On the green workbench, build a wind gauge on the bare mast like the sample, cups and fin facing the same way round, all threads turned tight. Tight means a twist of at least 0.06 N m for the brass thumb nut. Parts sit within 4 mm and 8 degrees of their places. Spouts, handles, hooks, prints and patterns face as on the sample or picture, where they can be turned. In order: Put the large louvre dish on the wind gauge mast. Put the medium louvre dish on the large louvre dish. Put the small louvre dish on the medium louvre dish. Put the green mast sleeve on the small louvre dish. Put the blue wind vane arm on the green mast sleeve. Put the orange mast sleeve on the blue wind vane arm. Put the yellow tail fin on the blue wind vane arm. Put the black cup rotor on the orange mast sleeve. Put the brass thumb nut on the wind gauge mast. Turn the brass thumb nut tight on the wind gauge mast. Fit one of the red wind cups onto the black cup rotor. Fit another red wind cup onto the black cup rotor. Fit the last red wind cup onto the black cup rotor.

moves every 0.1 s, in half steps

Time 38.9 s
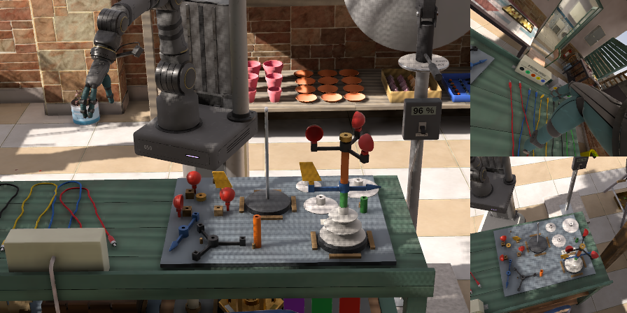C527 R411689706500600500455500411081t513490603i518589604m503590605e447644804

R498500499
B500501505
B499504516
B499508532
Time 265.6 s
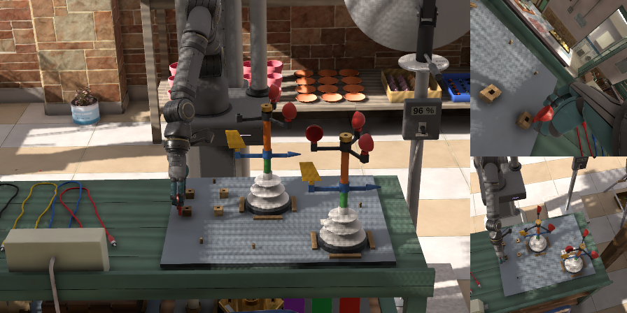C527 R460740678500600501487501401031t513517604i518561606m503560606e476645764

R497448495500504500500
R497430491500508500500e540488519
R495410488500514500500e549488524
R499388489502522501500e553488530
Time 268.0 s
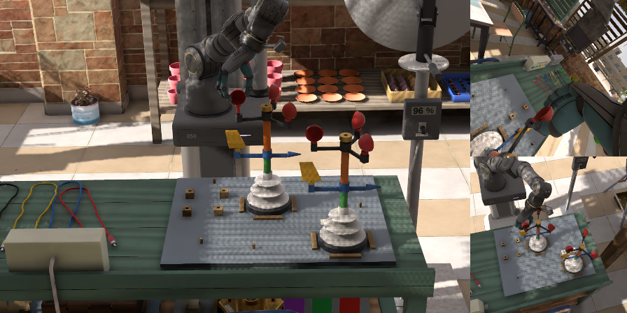C527 R498674683507600502403507475030t513517604i517561605m504559605e501659760

hold
hold
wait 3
R496498501
hold
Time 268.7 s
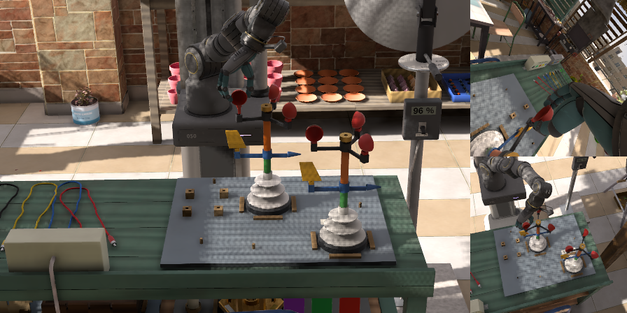C527 R498675683508600502403508476030t513517604i517561605m504559605e501659760

hold
hold
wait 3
R495498503504490495500
R492500504507480490500
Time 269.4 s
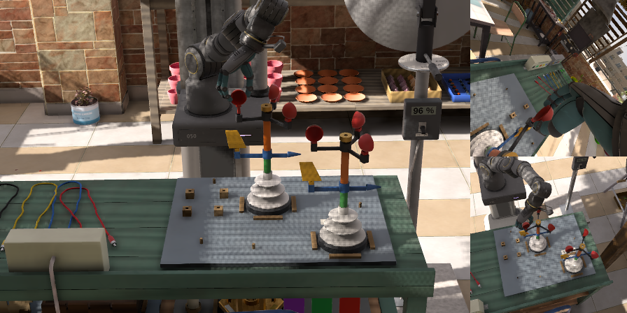C527 R498674683509600503404509473030t513517604i517561605m504559605e501659760

R492500504506480489500
hold
R497502501
R498502499
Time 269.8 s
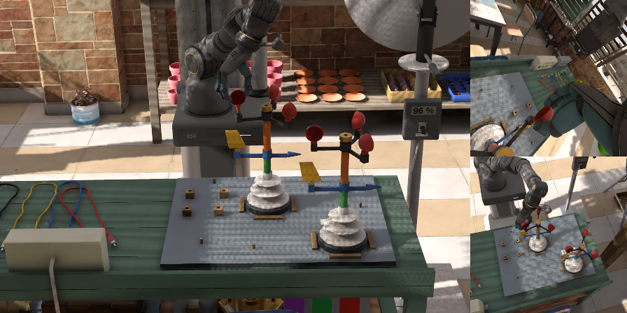C527 R497675683512599506407513467030t513517604i517561605m504559605e502656763

R497504501
hold
R497504501
R498504499
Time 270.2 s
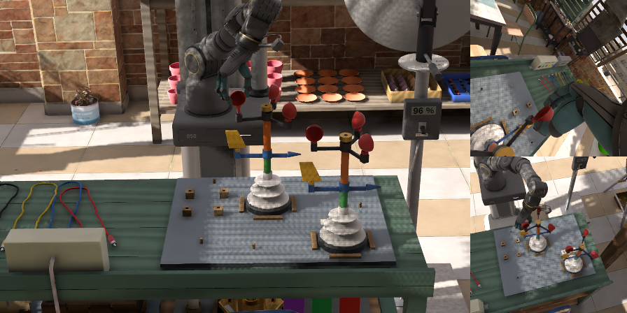C527 R497675684512599506407513467030t513517604i517561605m504559605e502655764

R498506499
R498508499
R498510499
R497510501
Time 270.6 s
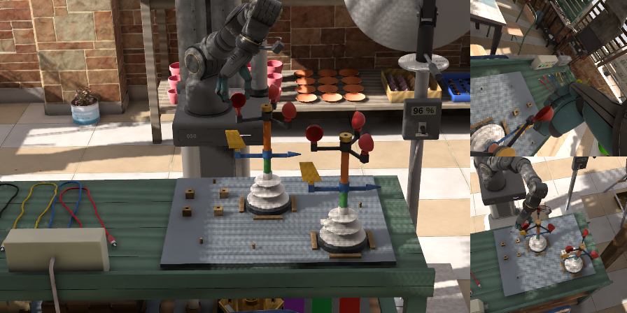C527 R497677683512599506407513467030t513517604i517561605m504559605e503655764

R497510501
R497508501
R498506499
hold
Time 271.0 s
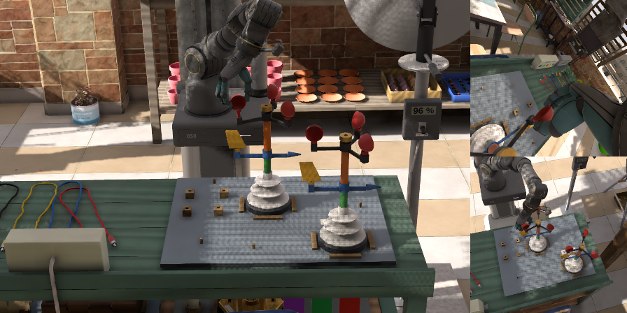C527 R497678684512599505407513467030t513517604i517561605m504559605e504655765

hold
hold
hold
R498496499t499503500i500499500m500499500
R498494499t500499500i500499500m500499500
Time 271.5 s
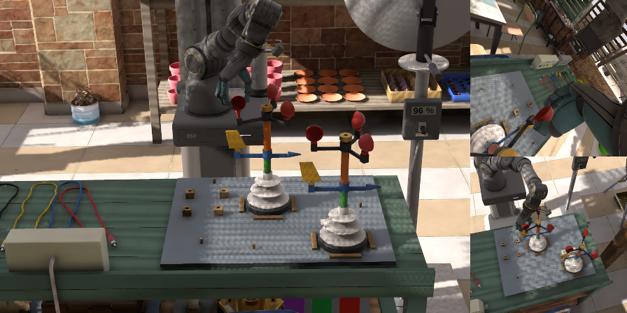C527 R497678683512599505407513467031t513517604i517561605m504559605e504655765

Ri500501500m500501500
Rt500499500i500502500m500502500
R499496502499504504500t500499500i500503500m500503500
R499492502497510510500t500498500i500503500m500503500
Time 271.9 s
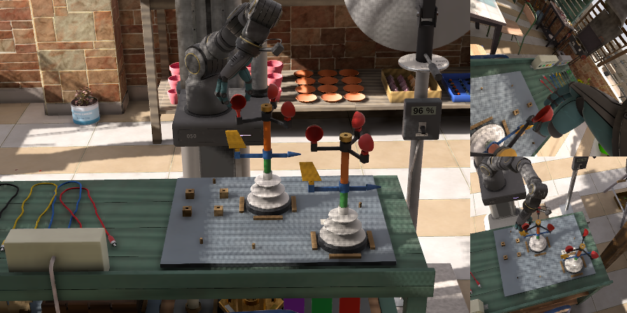C527 R497678683512599505406513467035t513515604i518563605m504561605e504655765

R501490503496516513500t500494500i500506500m500508500
R501490503496516513500t500495500
R499492502497512510500
hold
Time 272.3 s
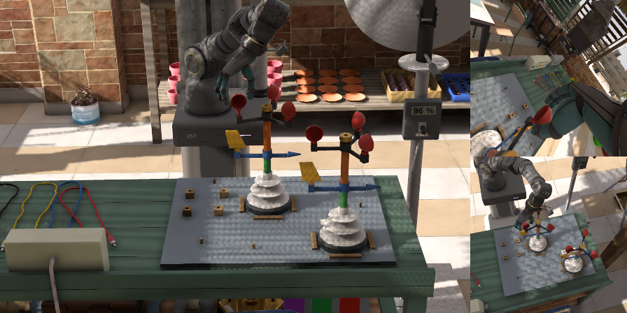C527 R498676684505600502403506474046t513510604i518568605m504568605e504657763

hold
hold
hold
R497498501496502499500t500506500i500495500m500495500
R495498503495504496500
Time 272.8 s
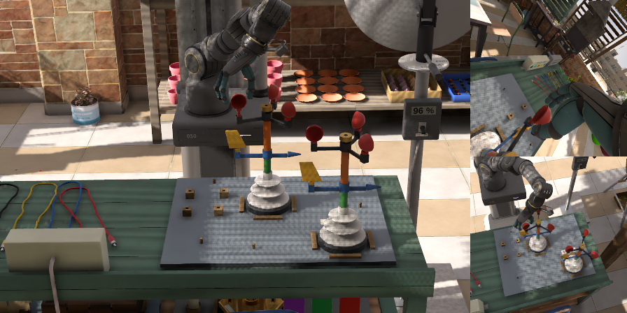C527 R497676684504600502403505476045t513510604i518568605m504568605e504658763

R495498503495504496500t500506500i500495500m500495500
R495498503t500504500i500495500m500495500
Rt500504500i500495500m500495500
Rt500504500i500495500m500495500
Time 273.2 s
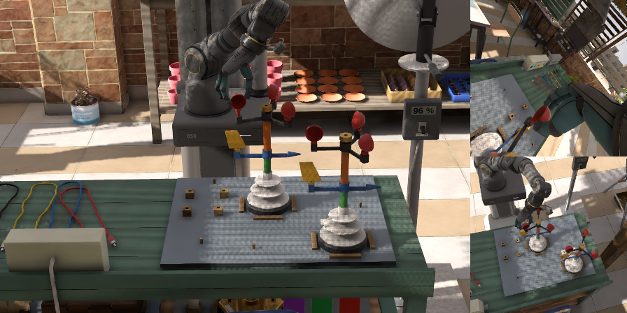C527 R497676684506600499403506477032t513517604i518561605m504561605e505656765

Rt500504500i500497500m500495500
Rt500499500i500501500m500495500
R497500501496500499500m500495500
R494502504491500495500m500495500e520488529
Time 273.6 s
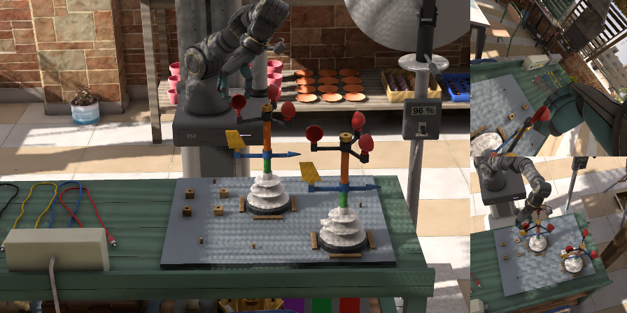C527 R497676684506600499403506477029t513516605i518561606m504556605e505656765

R493504508486500491500t500501500i500499500m500499500
R490504512484502491500t500507499i500495499m500499499
R491508510485502493500t501512498i500493499m500498499
R494510506i500494499
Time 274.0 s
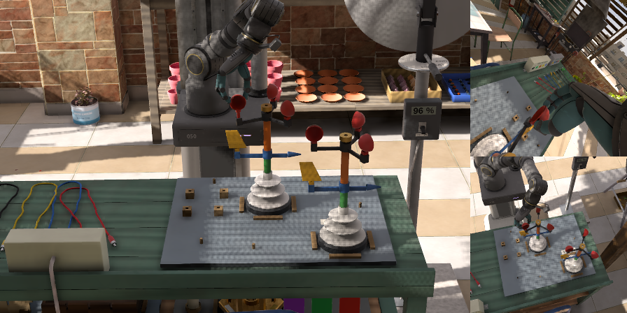C527 R496677685511599491403508477026t513518604i518559605m504554605e509653772

R497514503t501511497i500493498m500496498
R498514499t501513497i500491498m500495498
R498516499t501514496i500490497m500494497
R499516496504500499500t501517496i499489498
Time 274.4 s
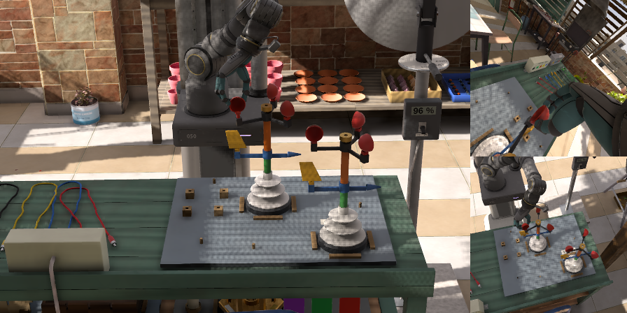C527 R496678686511599489403508477024t513520604i518559605m504554605e510652775

R502518494508500501500t501519495i499488497m500493498
R502518492510500501500i499488497m500493498
R501518492512498502500t501521494i500486496m500491497
R500520494512498502500
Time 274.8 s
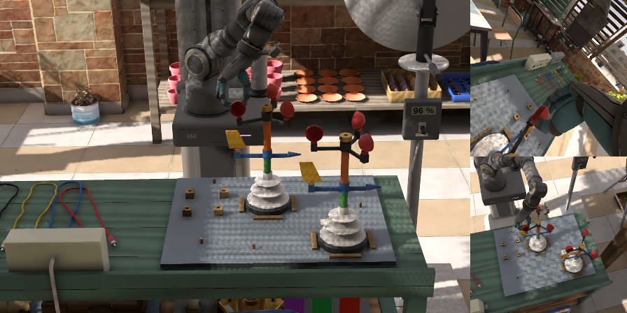C527 R496681685510599493403509478023t513520604i518558605m503554605e510654772

R502518494
R502520494
R501520496504500501500
R501520496m501493497
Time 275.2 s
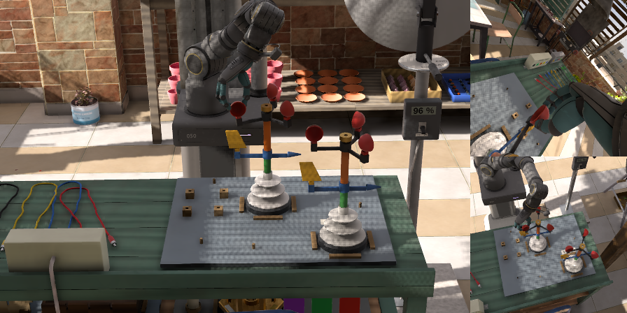C527 R496681685510599496403509477023t513520604i518558605m503553605e509655770

R502514494506500500500
R502508492508500501500
R503502490509500505500
R506496494505500512500
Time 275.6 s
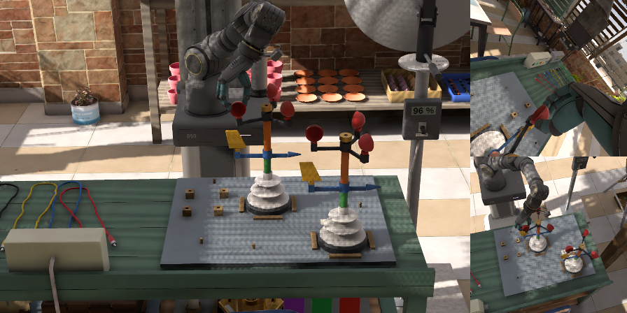C527 R496681685509600499403508478023t513520604i518558605m503553605e508656767

R508494496501500515500
hold
hold
hold
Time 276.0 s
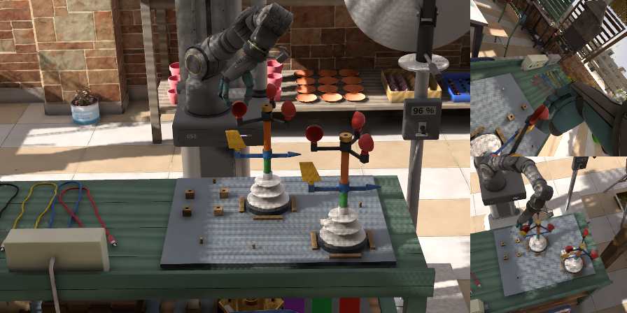C527 R497680684502600500403502478022t512521604i518558605m503553605e508658766

hold
Rt504521493
hold
hold
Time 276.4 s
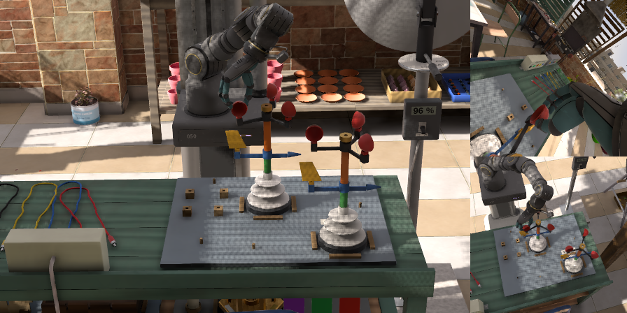C527 R497680684502600500403502478022t513521604i518558605m503553605e508658766

R497500501
R496498505500508500500t502517495i499488497m500493498
R496498511500518500500t502515496i499489497m500494498
R494500519500532500500t502513496i499490497
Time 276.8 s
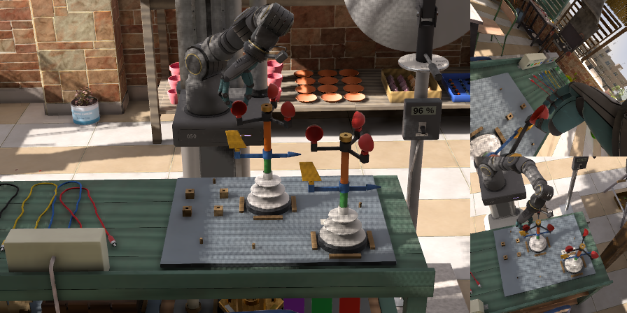C527 R497680685502600500401502483022t513521604i518558605m503553605e508658766

R494500525500540500500t502512497m501495498
R495500523500540500500i499491497
R496500520500532500500t502511498i499492498m500496499
R498500512500520500500
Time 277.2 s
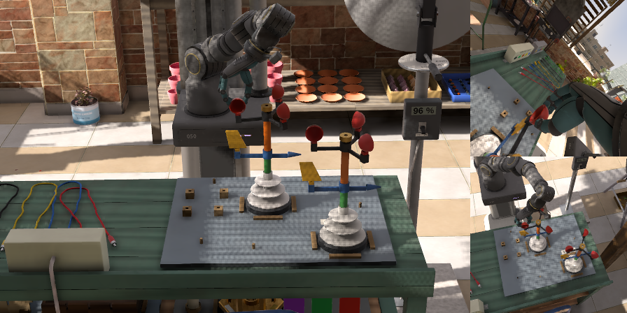C527 R497680689502600499400502503023t513520604i517558605m503553605e507660763

hold
hold
hold
Rt501510497
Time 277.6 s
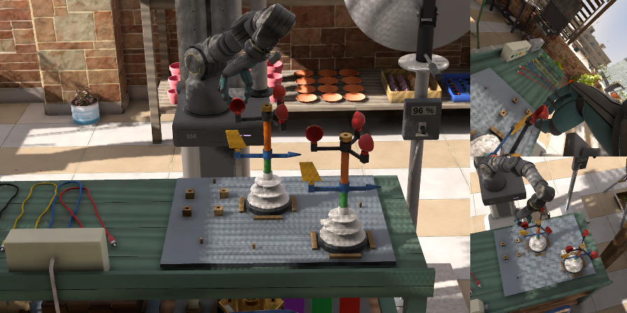C527 R497680689502600499400502506023t513520604i517558605m503553605e507660763

Ri500492498
hold
Rt501510498
hold
R498502499
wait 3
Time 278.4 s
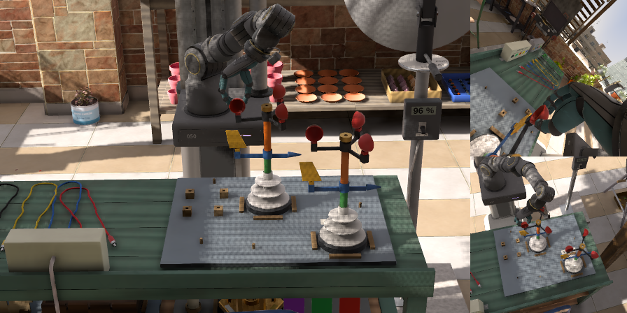C527 R497680689502600499400502506023t513520604i518558605m503553605e507660763

R500498500t501508499i500495499m501497499
Rt500503500i500498500m500499500
R498496499t500499500i500501500m500501500
R498496499t500499500i500501500m500501500
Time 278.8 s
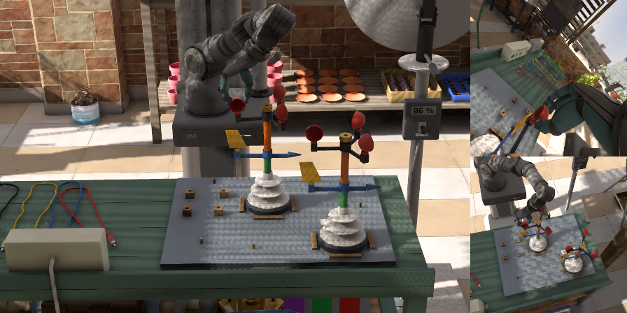C527 R497680689502600499400502506026t513519605i518560605m503554606e506660763

R498496499t500498500i500502500m500502500
R498496499t500498500i500502500m500503500
R498496499t500494500i500505500m500507500
Rt500489500i500510500m500515500
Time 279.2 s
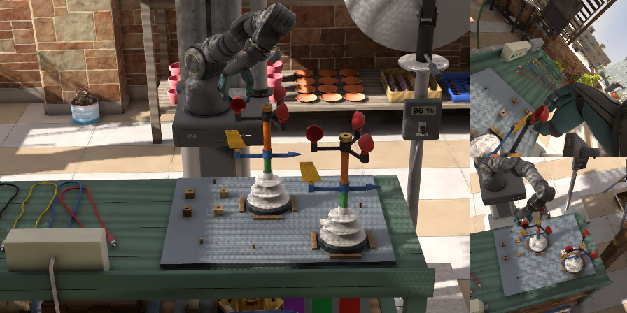C527 R497679689502600499400502506034t513515605i518564606m503559606e506660762

Ri500510500m500514500
Ri500506500
hold
hold
R496490501
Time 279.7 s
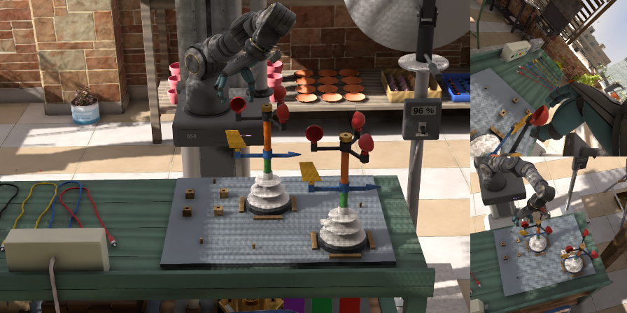C527 R497679689502600499400502506052t513507605i518571606m503571606e506660762

R496482501
R496476501
R496478501
R496484501
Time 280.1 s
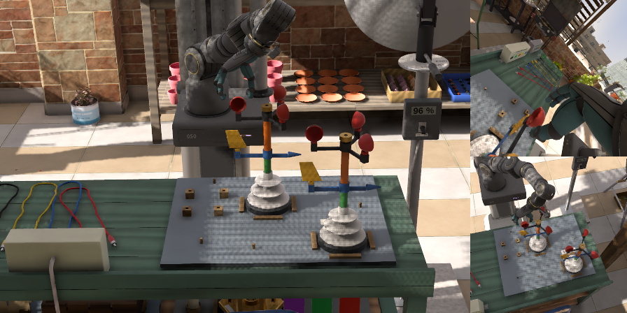C527 R497676689502600499400502506052t513507604i518571606m503571606e503661760

R497488501e480494491
Re484492497
hold
R498496499
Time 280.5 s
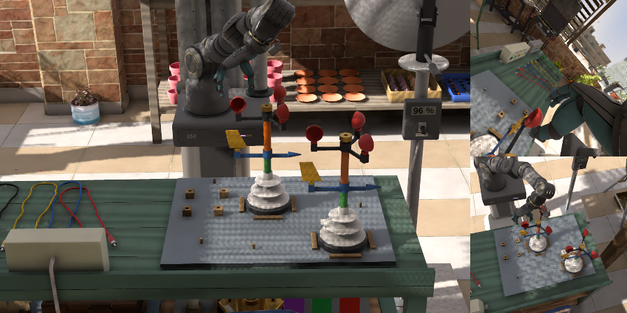C527 R497675689502600499400502506052t513507604i518571606m503571606e501660759

hold
hold
hold
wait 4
R487486506
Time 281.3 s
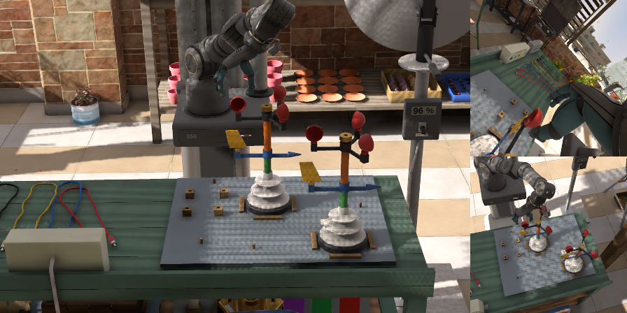C527 R497675689502600499400502506052t513507604i518571606m503571606e500660759

R475472511
R460452521
R448440525
R445436528
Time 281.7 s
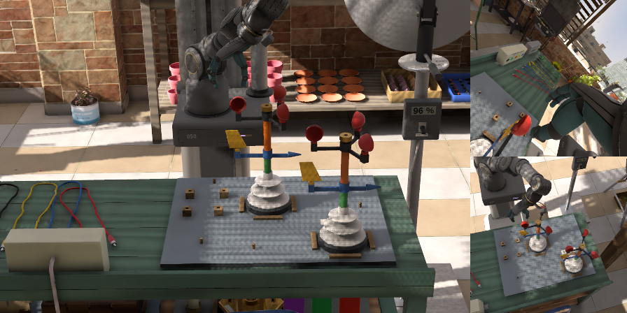C527 R492669692502600499400502506052t513507604i518571606m503571606e500656762

R445438528
R455450523
R465462518
R478478510
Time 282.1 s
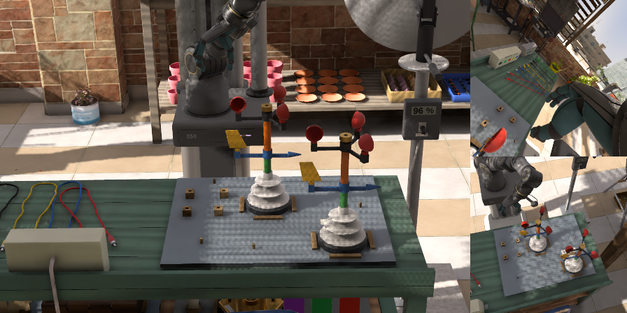C527 R484660696502600499400502506052t513507604i518571606m503571606e497652764

hold
R496496501
hold
hold
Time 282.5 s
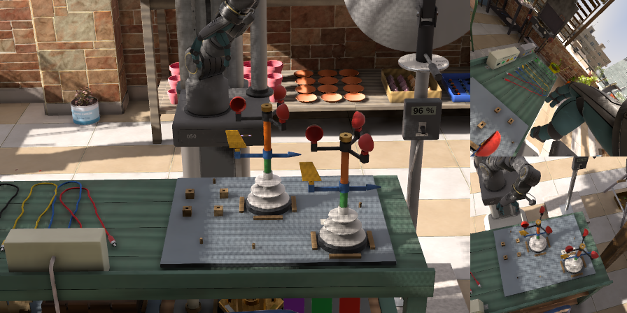C527 R483659696502600499400502506052t513507604i518571606m503571606e496651765

hold
hold
hold
hold
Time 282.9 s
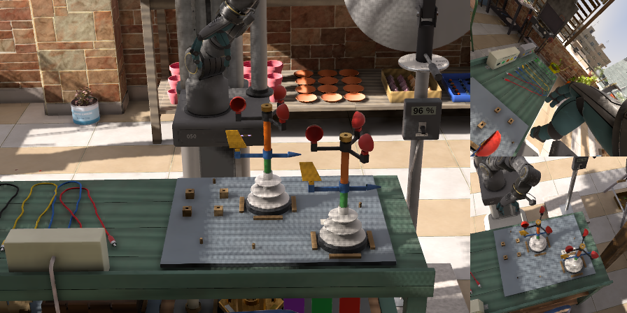C527 R483659696502600499400502506052t513507604i518571606m503571606e496651764

hold
